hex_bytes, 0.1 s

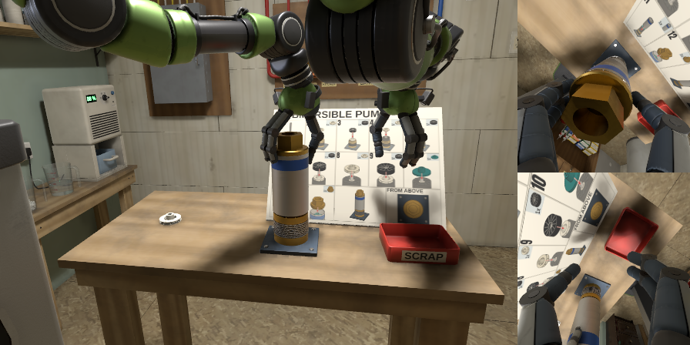R 278 189 718, 0 100 0, 38 0 -93, 67, tips 0 -43 145, 12 41 147, -12 41 147. L 60 178 704, -18 98 -10, 87 20 46, 75, tips 0 46 145, 12 -46 146, -12 -46 146. Base. Camera 1177, -1 29 96, 100 4 0

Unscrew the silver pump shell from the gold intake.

80080080080080080076F8008008008008008008008008008008008008008539A25C98008168008007EA8008007E6800800800800
